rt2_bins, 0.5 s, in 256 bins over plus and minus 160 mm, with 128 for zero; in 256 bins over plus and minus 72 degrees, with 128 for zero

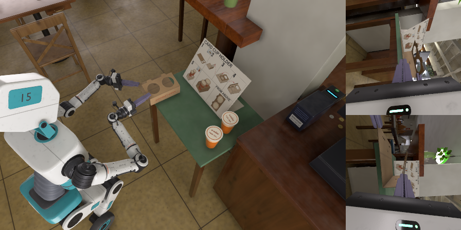R 631 -93 832, 98 -20 3, -7 -17 98, 1. L 696 70 760, 48 -88 0, 0 0 100, 1. Base. Camera 10 -750 1952, 44 33 -83, 61 -79 1

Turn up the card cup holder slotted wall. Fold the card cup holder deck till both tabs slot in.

0 128 128 124 113 134 127 255 126 124 151 161 116 126 254 128 128 128
